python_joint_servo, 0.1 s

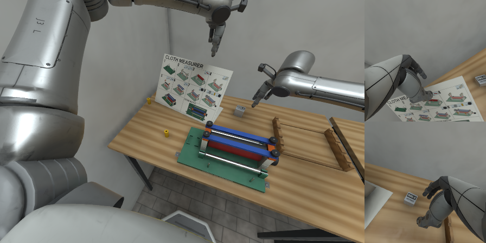R joints 84 54 -80 103 66 -69 93, 726 -135 151, -10 24 -96, 95 -26 -17, 62, tips 12 11 134, 25 90 135, 7 90 135, -11 43 71. L joints 116 50 -100 90 86 -62 69, 765 107 341, 0 0 -100, -100 -1 0, 24, tips 14 -23 134, 16 -79 136, 7 -47 80, -11 -43 71. Torso joints 695. Base. Camera 132 27 543, 63 24 -73, 35 -94 0
right.servo_j([1.462, 0.939, -1.399, 1.800, 1.145, -1.197, 1.628])
right.gripper.move(0.062)
right.move_thumb(0.012, 0.011, 0.134)
right.move_index(0.025, 0.090, 0.135)
right.move_middle(0.007, 0.090, 0.135)
right.move_ring(-0.011, 0.043, 0.071)
left.servo_j([2.022, 0.864, -1.739, 1.577, 1.504, -1.088, 1.200])
left.gripper.move(0.024)
left.move_thumb(0.014, -0.023, 0.134)
left.move_index(0.016, -0.079, 0.136)
left.move_middle(0.007, -0.047, 0.080)
left.move_ring(-0.011, -0.043, 0.071)
torso.move(0.695)
base.move(0.000, 0.000, 0.000)

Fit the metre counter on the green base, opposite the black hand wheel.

right.servo_j([1.510, 0.799, -1.484, 1.659, 1.046, -1.228, 1.598])
right.move_thumb(0.012, 0.012, 0.134)
right.move_middle(0.007, 0.091, 0.135)
right.move_ring(-0.011, 0.044, 0.071)
left.servo_j([2.023, 0.864, -1.739, 1.577, 1.504, -1.088, 1.200])
left.move_thumb(0.014, -0.022, 0.134)
left.move_index(0.016, -0.079, 0.135)
left.move_middle(0.007, -0.047, 0.079)
